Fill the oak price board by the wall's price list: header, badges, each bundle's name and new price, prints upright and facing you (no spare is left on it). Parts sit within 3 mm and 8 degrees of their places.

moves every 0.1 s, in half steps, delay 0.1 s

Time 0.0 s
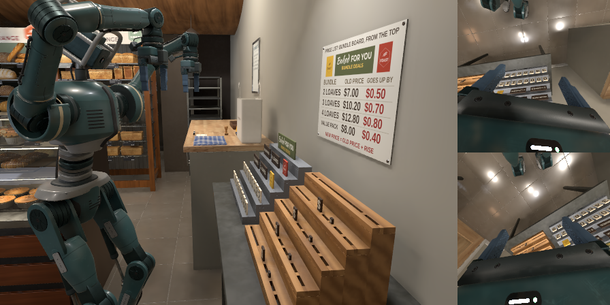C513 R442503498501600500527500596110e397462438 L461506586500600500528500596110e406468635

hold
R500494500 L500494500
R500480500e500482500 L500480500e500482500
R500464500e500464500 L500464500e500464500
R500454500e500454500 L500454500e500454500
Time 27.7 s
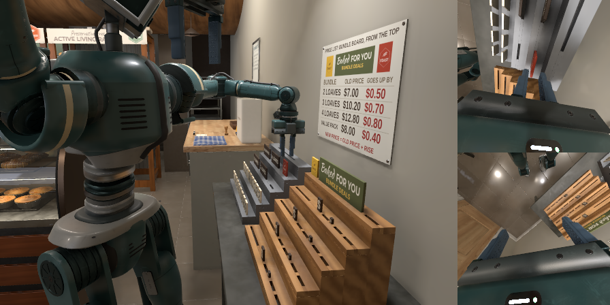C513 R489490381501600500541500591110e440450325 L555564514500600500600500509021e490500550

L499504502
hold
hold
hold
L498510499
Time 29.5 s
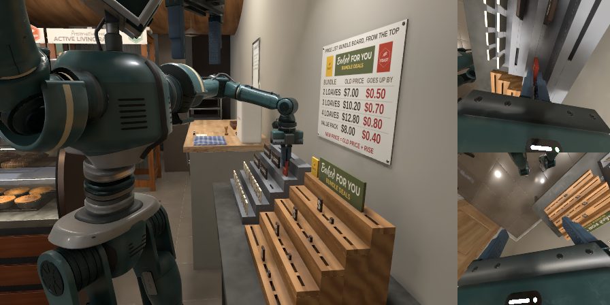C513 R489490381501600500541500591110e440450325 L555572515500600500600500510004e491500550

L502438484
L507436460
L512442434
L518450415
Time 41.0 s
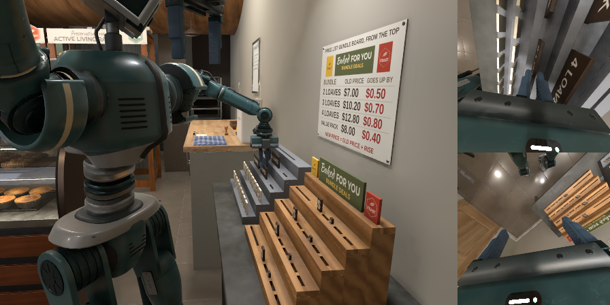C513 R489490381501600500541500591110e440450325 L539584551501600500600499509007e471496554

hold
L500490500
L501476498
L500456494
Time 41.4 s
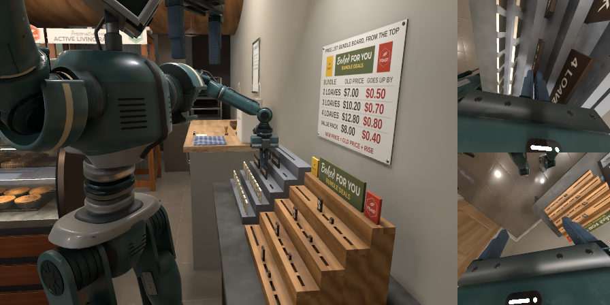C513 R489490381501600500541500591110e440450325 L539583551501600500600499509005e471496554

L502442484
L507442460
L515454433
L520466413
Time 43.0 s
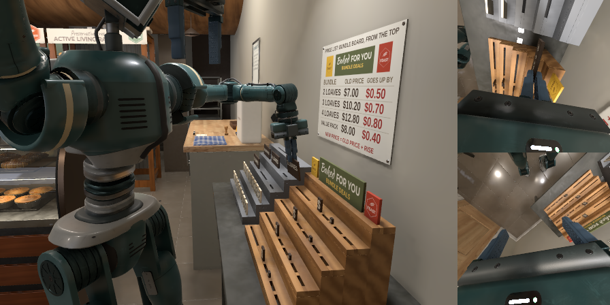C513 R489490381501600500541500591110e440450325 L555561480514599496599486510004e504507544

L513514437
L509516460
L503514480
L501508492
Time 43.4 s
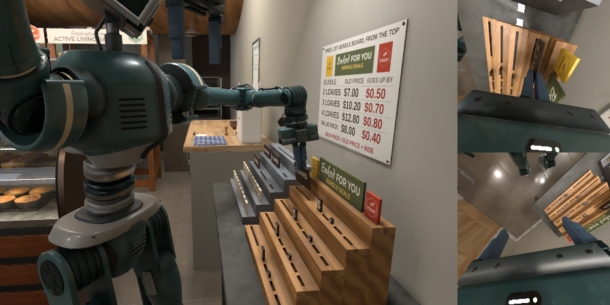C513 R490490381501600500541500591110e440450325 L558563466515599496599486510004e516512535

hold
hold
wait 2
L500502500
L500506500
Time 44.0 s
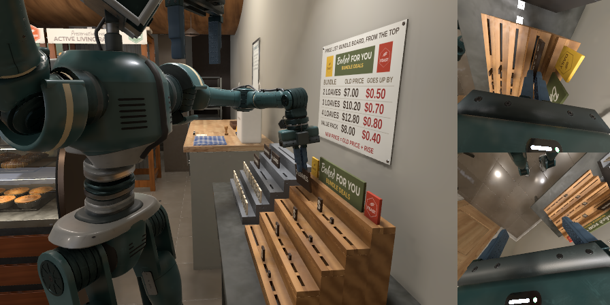C513 R489490381501600500541500591110e440450325 L558564465515599495599486510004e516513535

L500510500
L500512500
L500512500
L500512500501502498500
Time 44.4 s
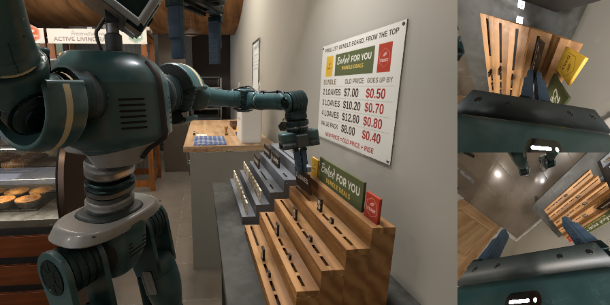C513 R489490381501600500541500591110e440450325 L558566465515599495599486510004e516513535

L500510500
L500510500500500500500
L497508501
L493504502
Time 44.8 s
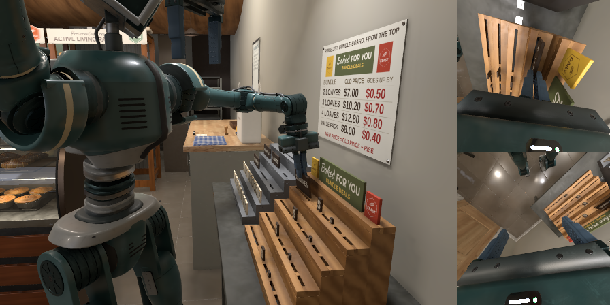C513 R489490381501600500541500591110e440450325 L558569465515599496599485509004e516514535

L490504503499500502500
L496504505500500506500
L500506506500500511500
L503508503502500511500
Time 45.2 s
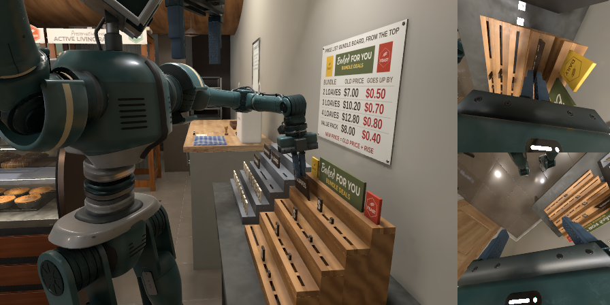C513 R489490381501600500541500591110e440450325 L557569466513599496599487508004e516514535

L504510501502498511500
L504512500504498512500
L504510500504500512500
L503508499505500510500e513500488
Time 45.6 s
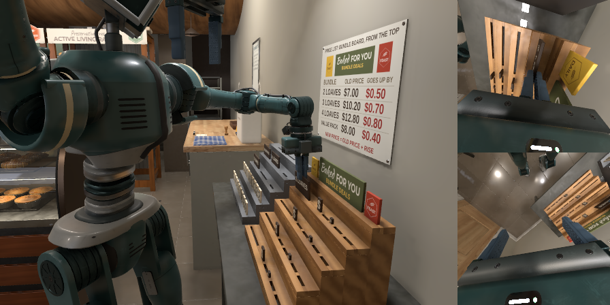C513 R490490381501600500541500591110e440450325 L559571466505600497599495509004e518515533

L503508499
L503510499503500503500
L503508499
L503504499
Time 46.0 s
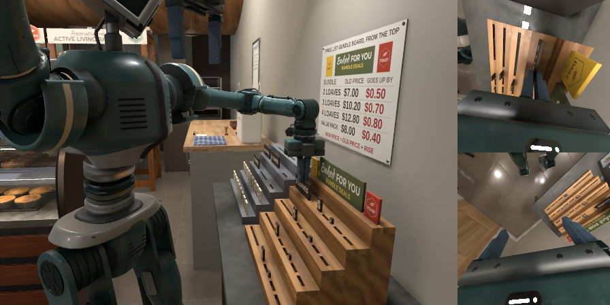C513 R489490381501600500541500591110e440450325 L559573465501600499600499509004e520515530

L503502499500500500500
hold
hold
L500502500500500500517
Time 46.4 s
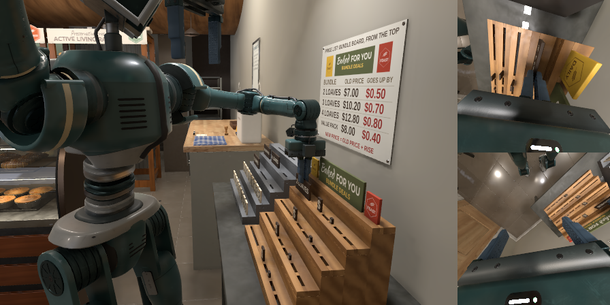C513 R489490381501600500541500591110e440450325 L559573465501600499600499509004e521515530

hold
hold
hold
hold
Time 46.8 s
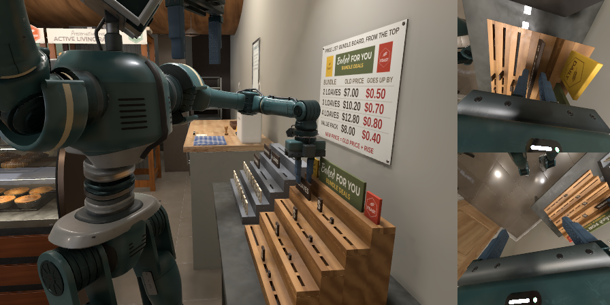C513 R489490381501600500541500591110e440450325 L559573465501600499600499509021e521515530

hold
L500494500
L499482502
L493472512
L483466528
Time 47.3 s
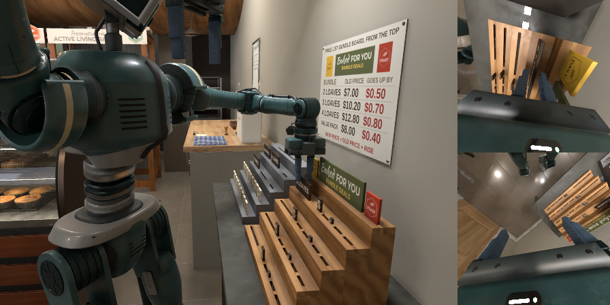C513 R489490381501600500541500591110e440450325 L559571466501600499600499509021e521515530

L473472549
L458490572
L448506587
L445516593
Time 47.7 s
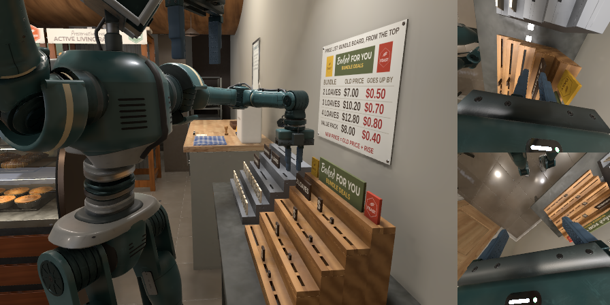C513 R489490381501600500541500591110e440450325 L552567478501600499600499509021e512511539

L445522595
L445526595
L445530593e402456531
L445534593e406462522
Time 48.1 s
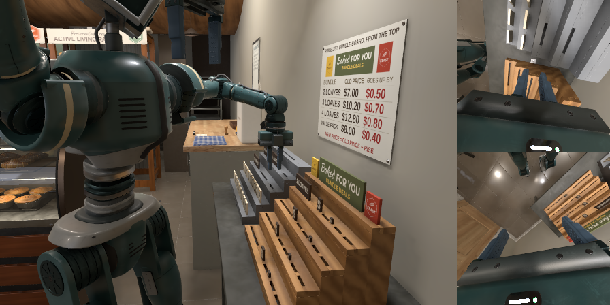C513 R489490381501600500541500591110e440450325 L540572498501600499600499509021e491501550

L446538591
L447542589
L449546588
L450550586
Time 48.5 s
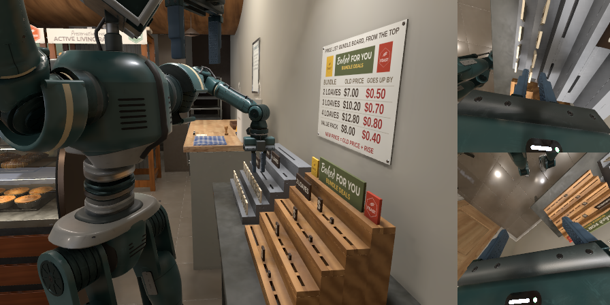C513 R489490381501600500541500591110e440450325 L528580518501600499600499509021e472493553

L451554584e460486498
L455554579e468494499
L462554567e485500499
L471554549e502504501
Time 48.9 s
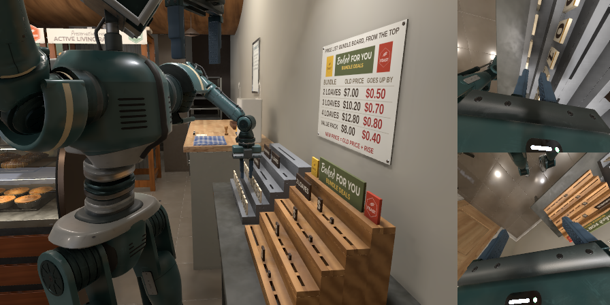C513 R489490381501600500541500591110e440450325 L518592535501600499600499509021e463489553

L482544530e507508503
L492530516
L497518507
hold
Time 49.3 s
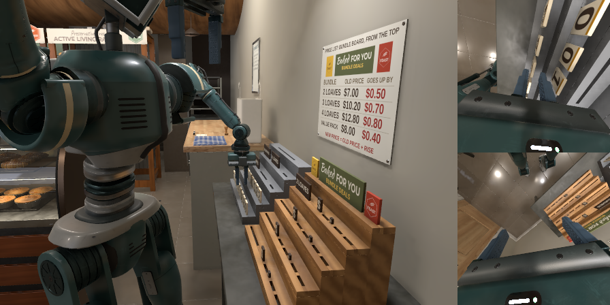C513 R489490381501600500541500591110e440449325 L515600541501600499600499509021e464490553

hold
hold
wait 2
L500508500
L497516501
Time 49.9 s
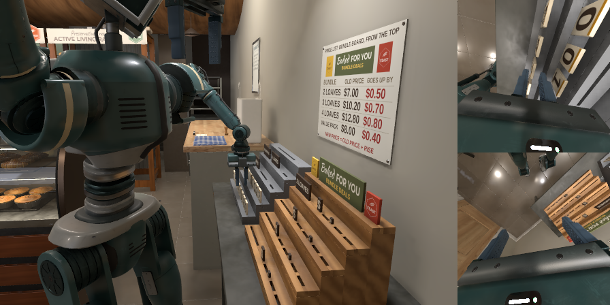C513 R489490381501600500541500591110e440450325 L515601541501600500600499509021e465491553

L497522501
L500522500
L500518500
L500512500502500501478
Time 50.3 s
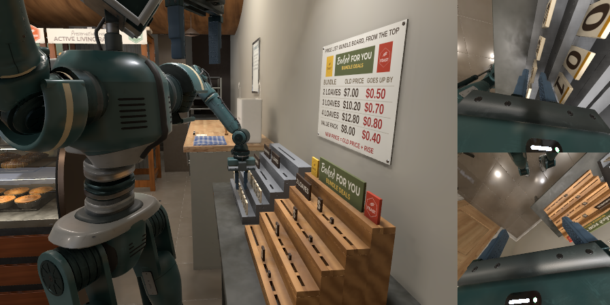C513 R489490381501600500541500591110e440450325 L514605541501600500600499509021e467492553

hold
L500502500
L500502500
hold
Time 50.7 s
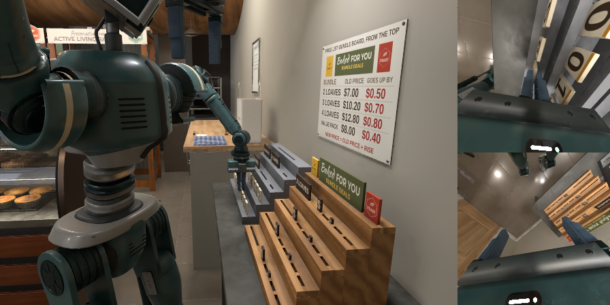C513 R489490381501600500541500591110e440450325 L514606541500600500600500509005e469493553

hold
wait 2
L500490500
L500474500
L500450500
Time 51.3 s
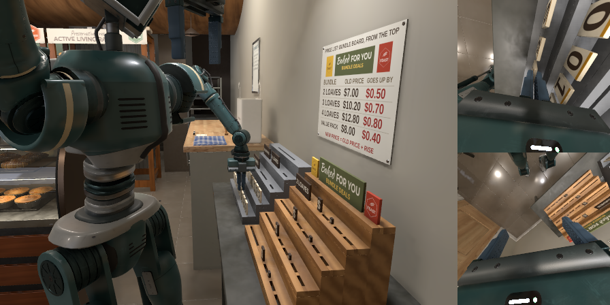C513 R490490381501600500541500591110e440450325 L514605541500600500600500509004e468493553

L501432496
L506424483e455478494
L514428464
L523440438
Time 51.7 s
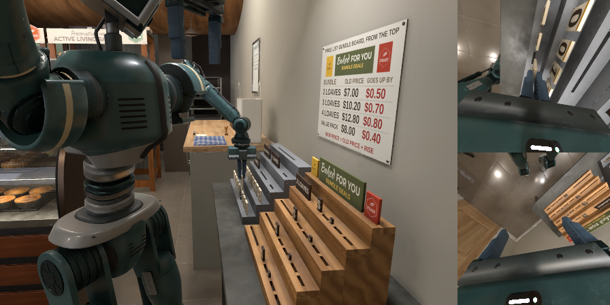C513 R489490381501600500541500591110e440450325 L515591539501600501600499509004e460487552

L532452416
L539462404
L540464402
L539464404
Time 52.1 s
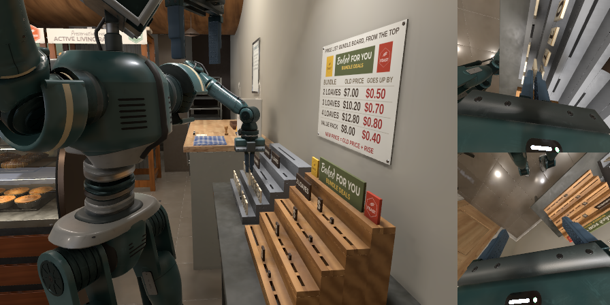C513 R489490381501600500541500591110e440450325 L523580521500600501600500509004e464488552

L539466404498500499500e565540503
L540468402497500497500
L540466400496500494500
L540468400496500494500
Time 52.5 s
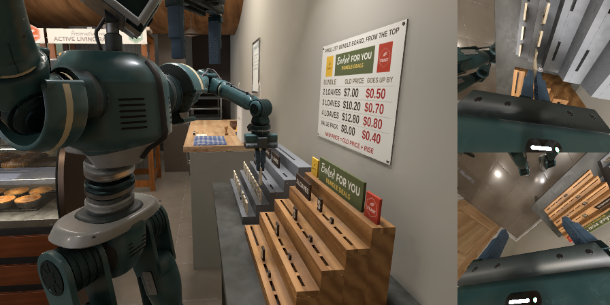C513 R489490381501600500541500591110e440450325 L531573500502600499600498509004e479495553

L540468400496500494500
L543470399495500492500
L543470399495500492500
L541472398495500492500
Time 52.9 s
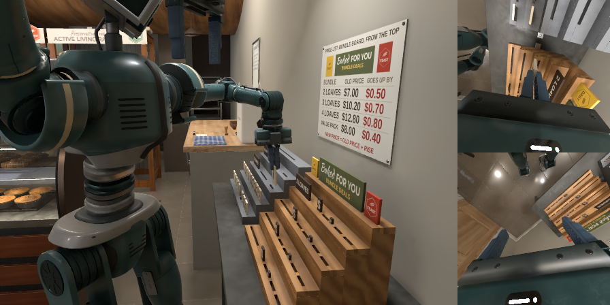C513 R489490381501600500541500591110e440450325 L540566478507600496599493509004e498505547

L543472399495500492500
L543474399495500492500
L541474398495500492500e579518421
L541476398
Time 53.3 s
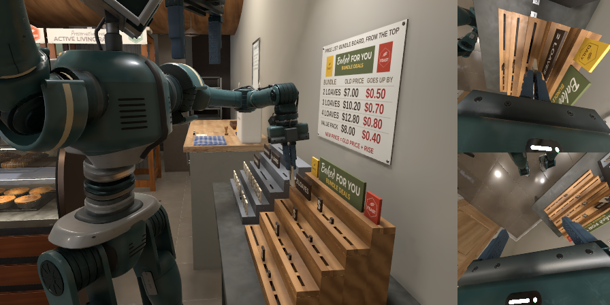C513 R489490381501600500541500591110e440450325 L549560456513599492599488510004e518513533

L540476400497500497500
L538480401
L537482407499502497500
L530496422
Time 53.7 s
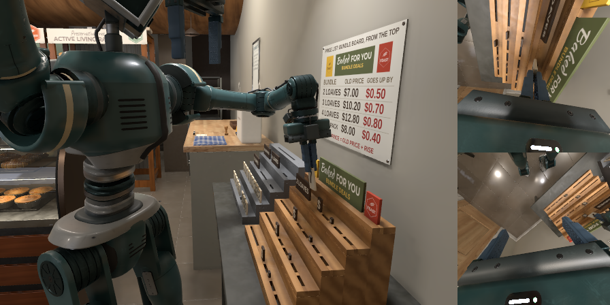C513 R489490381501600500541500591110e440450325 L558555434514599491599486510004e533516513

L523510438
L514532463
L509546482
L502542494
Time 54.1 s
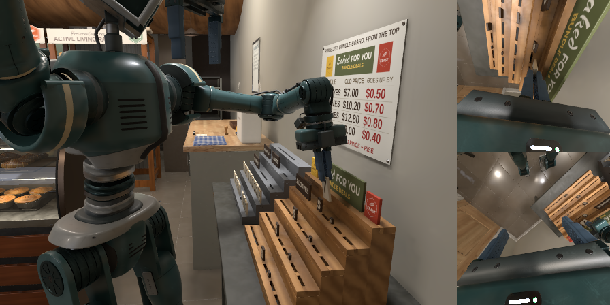C513 R489490381501600500541500591110e440450325 L562559423515598491599486509004e538517500

L501528498
hold
L500504500
hold
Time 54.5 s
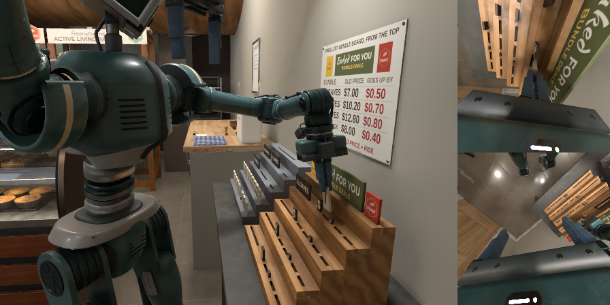C513 R489490381501600500541500591110e440450325 L563564422515598491599486509004e538520500

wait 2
L500502500
L499506502
L499510502
L500512500
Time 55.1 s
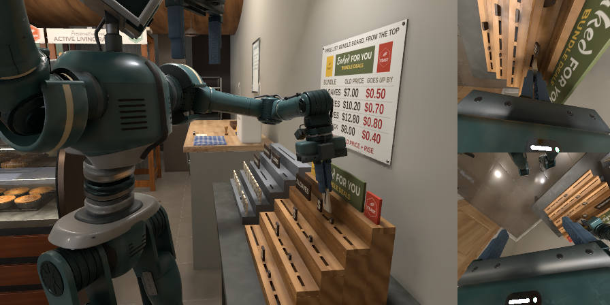C513 R489490381501600500541500591110e440450325 L562565422515598491599486509004e538521500

L500512500
L500512500
L500510500
L498510499
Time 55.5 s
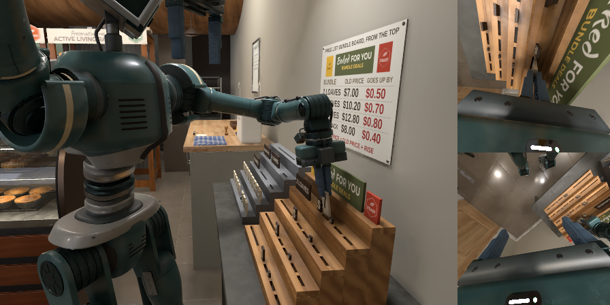C513 R489490381501600500541500591110e440450325 L562568422515598491599486509004e537522500

L498508499
L494506500
L490504503
L494506504500500504500
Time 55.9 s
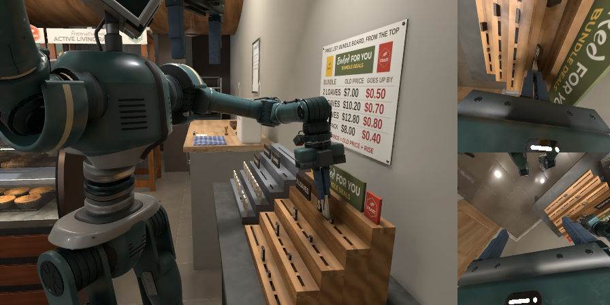C513 R489490381501600500541500591110e440450325 L561569422515598491599485509004e537522500

L500506506501498509500
L502508505504498512500
L502508501508500514500
L503508499510500512500
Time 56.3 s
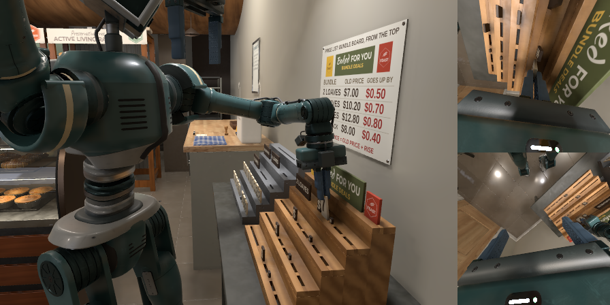C513 R489490381501600500541500591110e440450325 L562570423511599492599490510004e537523500

L503508499510500512500
L503508499508500512500
L503508499507500509500
L503510499
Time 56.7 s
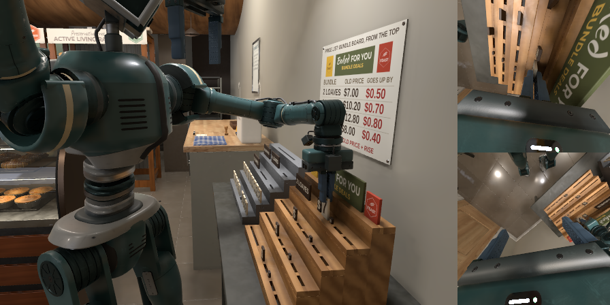C513 R489490381501600500541500591110e440450325 L563572422503600498600498509004e538523495

L503510499503500503500
L503506499
L501502498502500501500
hold
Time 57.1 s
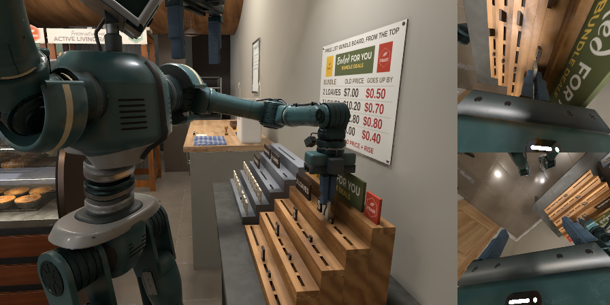C513 R489490381501600500541500591110e440450325 L563573422501600500600500509004e539523493

hold
L500502500500500500517
hold
hold
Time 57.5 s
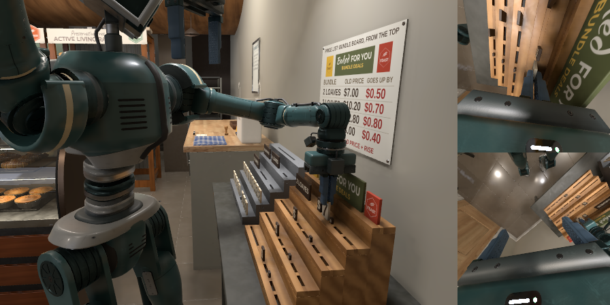C513 R489490381501600500541500591110e440450325 L563573422501600501600499509009e539523492

hold
L502498501
L501488503
L500478506
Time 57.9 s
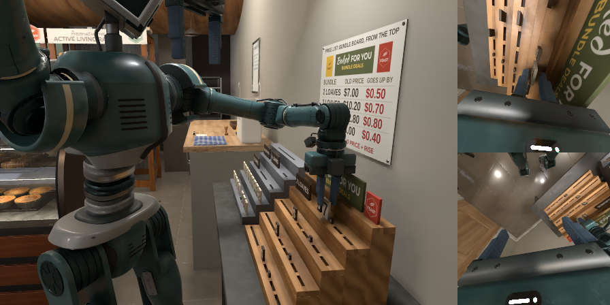C513 R489490381501600500541500591110e440450325 L563573422501600500600499509021e539523492

L493468519
L486464537
L477476566e484484565
L468492589e471488587
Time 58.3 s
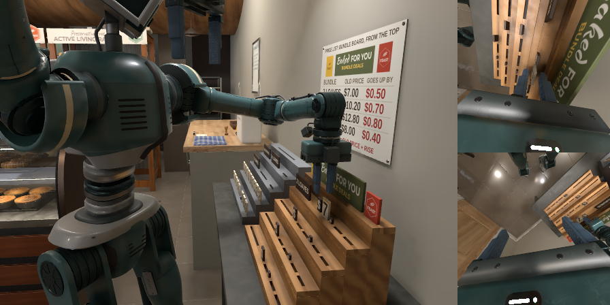C513 R489490381501600500541500591110e440450325 L562566428501600500600499509021e538521497

L463504602e460486600
L462506605e448488602
L461508607e437486602
L462510605
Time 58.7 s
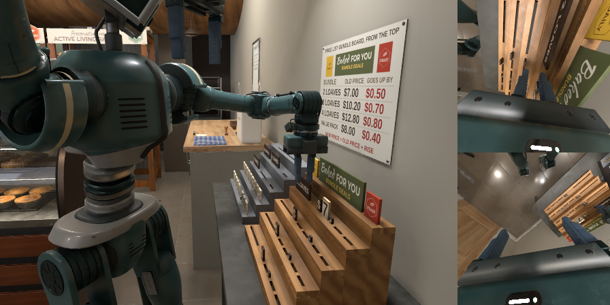C513 R489490381501600500541500591110e440450325 L554567450501600500600499509021e530518517

L464512606
L464514606
L462516605
L462516605
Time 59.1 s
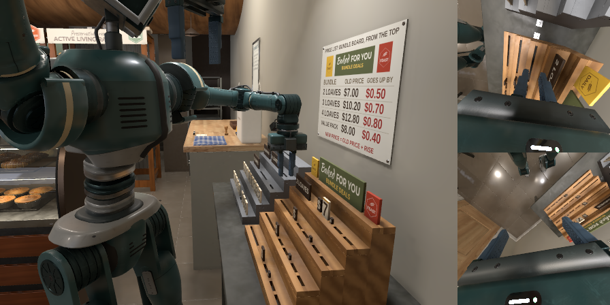C513 R489490381501600500541500591110e440449325 L546569472501600500600499509021e513512537

L462518605
L463520604e402450544
L463520604e402452533
L465522602e408456523
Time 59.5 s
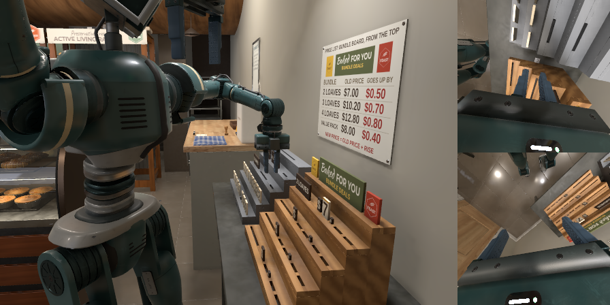C513 R489490381501600500541500591110e440449325 L537574495501600500600499509021e492501550

L465524604e413456514
L463526604e422460507
L463528604499500502500
L465530602
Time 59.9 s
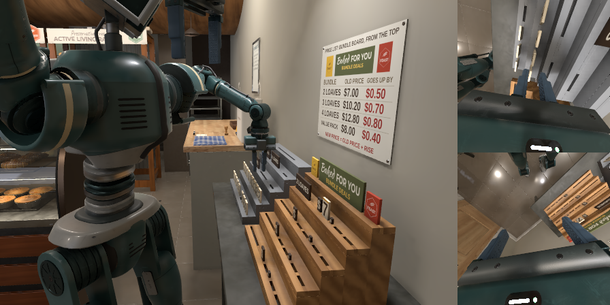C513 R489489381501600500541500591110e440450325 L529579518500600500600500509021e473492553

L465532602500500500500
L463532602
L463532602e465496497
L466534600
